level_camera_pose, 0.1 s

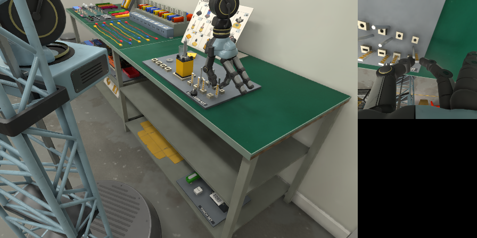R 164 406 791, 6 100 -5, 73 -8 -68, 8, tips 0 -18 176, 30 121 161, 0 14 179, -30 125 157. Camera 1288, 1 60 80, 100 -2 0
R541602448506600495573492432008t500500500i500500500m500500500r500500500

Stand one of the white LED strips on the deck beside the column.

R541600448506600494573492432000t500523488i500497502m500465479r500493506
